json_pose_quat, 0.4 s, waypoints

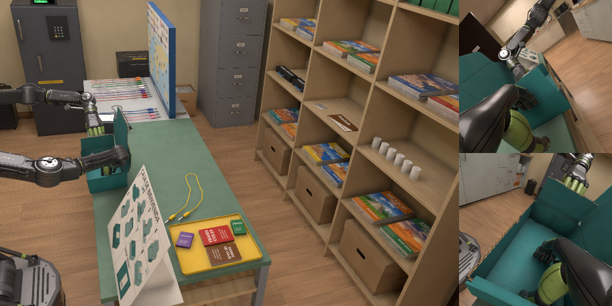R 536 -39 867, -20 2 -98, -5 100 3, 66, tips 19 5 124, 21 86 125, 5 84 124, -12 86 121, -27 90 109. L 509 188 935, 1 -30 -95, -10 95 -30, 64, tips 15 -7 124, 21 -87 125, 4 -84 125, -12 -88 122, -28 -89 109. Base. Camera 479 -1515 1899, 35 78 -52, 93 -36 7
{"right": {"position": [0.536, -0.039, 0.867], "rotation": [0.102, 0.027, -0.994, -0.011], "gripper": 0.066, "thumb": [0.019, 0.005, 0.124], "index": [0.021, 0.086, 0.125], "middle": [0.005, 0.084, 0.124], "ring": [-0.012, 0.086, 0.121], "little": [-0.027, 0.090, 0.109]}, "left": {"position": [0.509, 0.188, 0.935], "rotation": [0.003, 0.048, -0.987, 0.153], "gripper": 0.064, "thumb": [0.015, -0.007, 0.124], "index": [0.021, -0.087, 0.125], "middle": [0.004, -0.084, 0.125], "ring": [-0.012, -0.088, 0.122], "little": [-0.028, -0.089, 0.109]}, "base": [0.000, 0.000, 0.000]}

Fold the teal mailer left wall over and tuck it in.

{"right": {"position": [0.533, -0.041, 0.853], "rotation": [0.055, 0.023, -0.998, -0.005], "gripper": 0.065, "thumb": [0.015, 0.007, 0.124], "middle": [0.004, 0.087, 0.126], "ring": [-0.013, 0.088, 0.121]}, "left": {"position": [0.516, 0.143, 0.951], "rotation": [0.004, 0.039, -0.987, 0.159], "gripper": 0.067, "index": [0.021, -0.088, 0.125], "middle": [0.004, -0.091, 0.125]}}
